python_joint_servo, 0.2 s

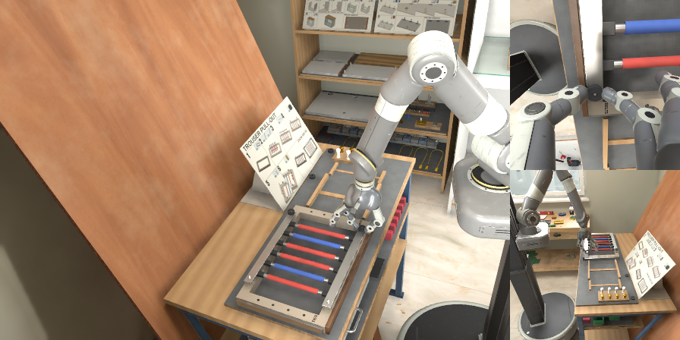R joints -31 32 -31 136 43 23 -29, 435 8 943, 4 -2 -100, 94 -33 4, 19, tips 0 -22 176, 30 94 177, 0 20 178, -30 95 176. Torso joints 878. Base. Camera 372 1226 2060, 26 -78 -58, -97 -23 -12
arm.servo_j([-0.534, 0.564, -0.536, 2.369, 0.744, 0.402, -0.499])
arm.gripper.move(0.019)
arm.move_thumb(0.000, -0.022, 0.176)
arm.move_index(0.030, 0.094, 0.177)
arm.move_middle(0.000, 0.020, 0.178)
arm.move_ring(-0.030, 0.095, 0.176)
torso.move(0.878)
base.move(0.000, 0.000, 0.000)

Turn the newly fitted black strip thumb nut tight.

arm.servo_j([-0.541, 0.562, -0.545, 2.368, 0.739, 0.408, -0.490])
arm.gripper.move(0.021)
arm.move_thumb(0.000, -0.024, 0.176)
arm.move_middle(0.000, 0.022, 0.178)
arm.move_ring(-0.030, 0.096, 0.176)
